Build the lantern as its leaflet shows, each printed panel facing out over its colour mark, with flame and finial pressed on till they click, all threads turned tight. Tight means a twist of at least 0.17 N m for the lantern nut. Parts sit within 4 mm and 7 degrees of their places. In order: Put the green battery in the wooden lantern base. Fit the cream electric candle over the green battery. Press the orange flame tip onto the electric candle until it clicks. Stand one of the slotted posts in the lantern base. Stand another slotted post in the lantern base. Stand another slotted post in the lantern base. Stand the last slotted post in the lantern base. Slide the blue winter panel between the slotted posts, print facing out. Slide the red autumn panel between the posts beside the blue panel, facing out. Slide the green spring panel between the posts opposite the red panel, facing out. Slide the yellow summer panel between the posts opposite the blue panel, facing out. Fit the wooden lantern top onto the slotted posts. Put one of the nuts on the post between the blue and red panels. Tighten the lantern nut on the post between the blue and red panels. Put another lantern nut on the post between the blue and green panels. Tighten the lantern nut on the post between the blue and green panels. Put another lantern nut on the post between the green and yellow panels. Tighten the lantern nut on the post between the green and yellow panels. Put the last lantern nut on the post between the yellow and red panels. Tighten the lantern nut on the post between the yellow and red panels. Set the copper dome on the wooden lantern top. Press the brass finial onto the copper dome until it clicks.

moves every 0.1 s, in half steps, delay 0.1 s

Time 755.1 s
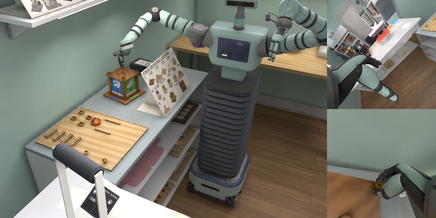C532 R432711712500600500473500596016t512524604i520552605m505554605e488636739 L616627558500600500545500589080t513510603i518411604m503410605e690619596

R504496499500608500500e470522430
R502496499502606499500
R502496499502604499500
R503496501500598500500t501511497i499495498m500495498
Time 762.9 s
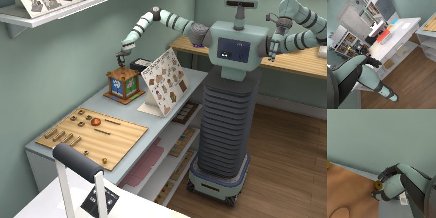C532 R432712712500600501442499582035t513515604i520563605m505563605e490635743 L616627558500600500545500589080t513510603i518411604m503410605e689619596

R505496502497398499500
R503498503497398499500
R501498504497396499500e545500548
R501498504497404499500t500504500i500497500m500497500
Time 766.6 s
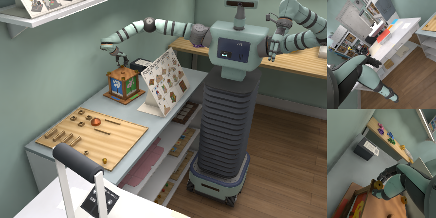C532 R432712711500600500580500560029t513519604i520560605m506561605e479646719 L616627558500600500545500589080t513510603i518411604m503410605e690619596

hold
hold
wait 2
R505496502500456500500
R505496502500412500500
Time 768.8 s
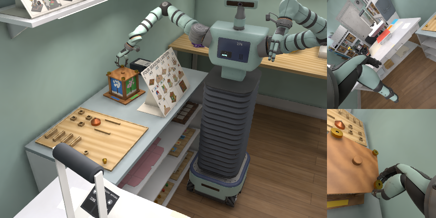C532 R432712711500600501404500472025t513520604i520558605m506559605e505633760 L616627558500600500545500589080t513510603i518411604m503410605e689619596

Rt500504500i500495500m500495500
R501496504t500504500i500495500m500495500
Rt500502499i500499499m500499499
Rt500507498i499496499m499497498
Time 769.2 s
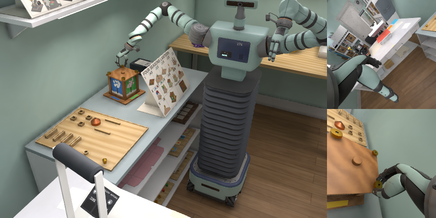C532 R432712712500600500404500472019t513523605i521555606m506554606e505633761 L616627558500600500545500589080t513510603i518411604m503410605e689619596

Rt501513496i499494498m499495497
R503496501500508500500t501514496i499493498m499494498
R503496501500544500500t501514496i499492498m500494498
R503496501500582500500e475504477
R503496501500600500500m500494498
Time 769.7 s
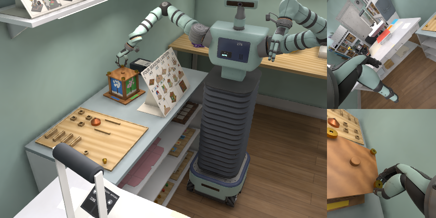C532 R432712712500600500402500479017t513524604i521554605m505554605e504633760 L616627558500600500545500589080t513510603i518411604m503410605e689619596

R500496500501604502500
R500496500503606501500
R502496499502606499500
R503496501502604499500
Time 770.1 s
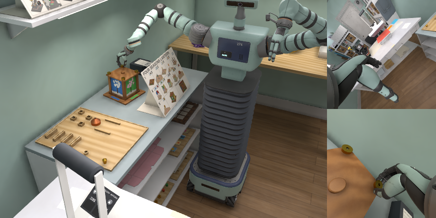C532 R432712712500600500414500551016t512524604i521554605m505553605e495634749 L616627557500600500545500589080t513510603i518411604m503410605e689619596

R503496501502604499500
R503496501502606499500t504514496
R503496501502606499500
R503496501501604502500e472520434
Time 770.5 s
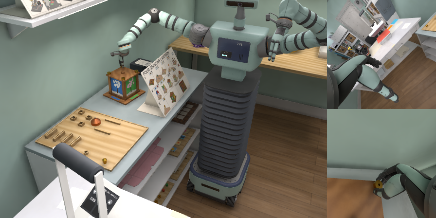C532 R432712712501600500486500599016t512524604i521554605m505553605e485638735 L616627558500600500545500589080t513510603i518411604m503410605e689619596

R503496501501604502500
R503494501500604500500
R503496501500596500500t502511497i498494498m500496499
R502496499500558500500t501504499i499498499m500499499
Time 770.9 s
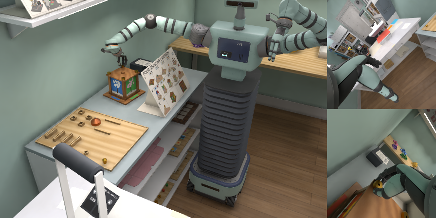C532 R432712711500600500561500579017t513524604i521554605m505553605e480643722 L616627558500600500545500589080t513510603i518411604m503410605e690619596

Rt500499500i500501500m500501500
Rt500498500i501501500m500501500
Rt500498500i500502500m500502500
Rt500498500i500502500m500502500
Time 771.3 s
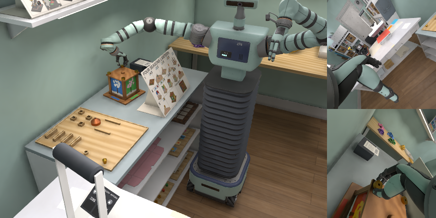C532 R432712711500600500579500561020t512522604i521555605m505555605e479646719 L616627558500600500545500589080t513510603i518411604m503410605e690619596

R503496501500500500500t500495500i500507500m500506500
Rt500494500i500507500m500507500
hold
Ri499502500
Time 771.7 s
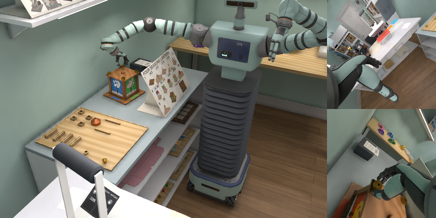C532 R432712711500600500579500561029t512518604i521561606m505560605e479646719 L616627558500600500545500589080t513510603i518411604m503410605e690619596

hold
hold
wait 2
R503496501500458500500
R503496503500414500500
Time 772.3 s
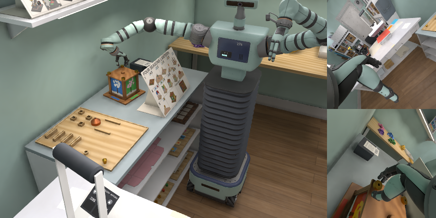C532 R432712711500600500579500561034t512516604i520563606m505563605e479646719 L616627558500600500545500589080t513510603i518411604m503410605e690619596

R505496502501398502500
R504496501501398502500
R504494501500398500500
R503496501499400498500
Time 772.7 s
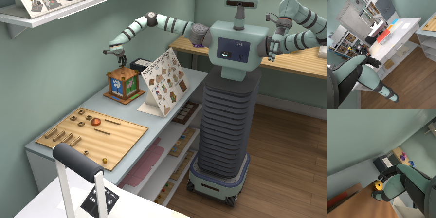C532 R432712712500600500520500598034t512516604i520563606m505563605e483640729 L616627558500600500545500589080t513510603i518411604m503410605e690619596

R503498501499400498500
R503498501498400501500
R503496503498400501500
R503494503498400501500e549490570
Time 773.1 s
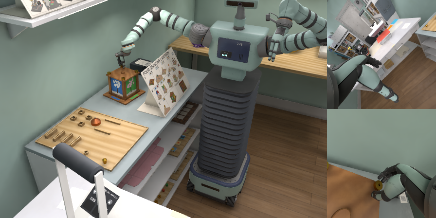C532 R432712711500600501445500584034t512516604i520563606m505563605e490635742 L616627558500600500545500589080t513510603i518411604m503410605e689619596

R503496503498398501500
R503498503497398499500
R503498503499400498500e545500548
R501498504497408499500t500503500i500497500m500498500
